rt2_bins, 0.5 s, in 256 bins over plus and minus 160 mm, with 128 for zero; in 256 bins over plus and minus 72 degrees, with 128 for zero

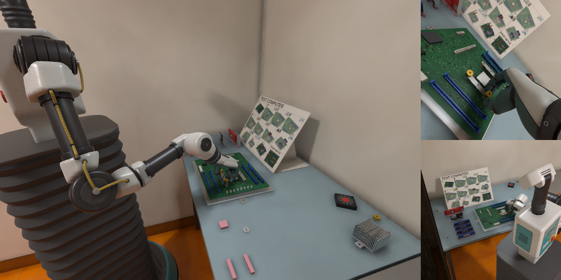R 419 -370 55, 3 -2 -100, 99 -17 3, 20, tips 15 29 124, 24 65 126, 6 64 125, -10 41 65, -21 39 59. Base. Camera -21 -825 510, 58 71 -41, 76 -65 -6

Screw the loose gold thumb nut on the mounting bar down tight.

0 128 128 128 128 128 212 202 128 128 128 128 128 128 129 129 128 128 128 130 128 128 129 128 128 128
